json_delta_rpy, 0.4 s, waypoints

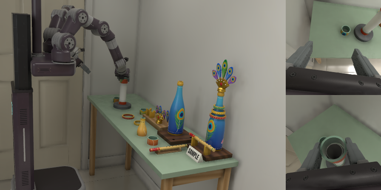R 535 97 910, 42 66 -62, 84 -54 0, 56. L 334 337 925, 73 -11 -67, -14 -99 1, 94. Base. Camera -247 -1876 1356, 42 87 -25, 91 -41 7

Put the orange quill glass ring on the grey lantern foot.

{"right": {"position": {"x": -0.3, "y": -0.4, "z": -80.1}, "rotation": {"roll": 0.0, "pitch": -0.1, "yaw": 0.0}, "grip": 0.49}, "left": {"position": {"x": 0.3, "y": 0.1, "z": -0.1}}, "base": {"forward": 0.0, "left": 0.1, "turn_left": 0.0}}
